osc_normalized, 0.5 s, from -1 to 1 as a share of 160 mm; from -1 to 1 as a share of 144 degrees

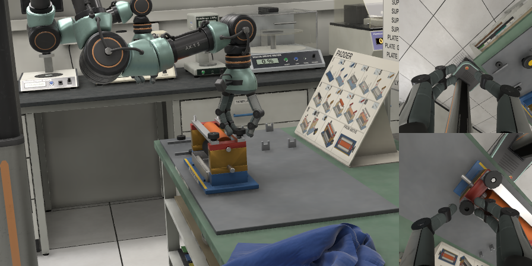R 419 -338 975, 0 0 -100, -56 83 0, 32, tips 0 -25 146, 12 24 147, -12 24 147. L 380 333 1017, 0 0 -100, 59 -81 0, 32, tips 0 25 146, 12 -24 147, -12 -24 147. Base. Camera -188 -1747 1332, 33 92 -23, 94 -35 -5

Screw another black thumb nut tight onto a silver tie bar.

[0.003, 0.011, -0.002, -0.001, 0.001, 0.282, 0.50, 0.000, 0.000, 0.000, 0.000, 0.000, 0.000, 0.000, 0.000, 0.000, 0.000, 0.000, 0.000, 0.000, 0.000, 0.000, 0.49, 0.000, 0.000, 0.000, 0.000, 0.000, 0.000, 0.000, 0.000, 0.000, 0.000, 0.000, 0.000]
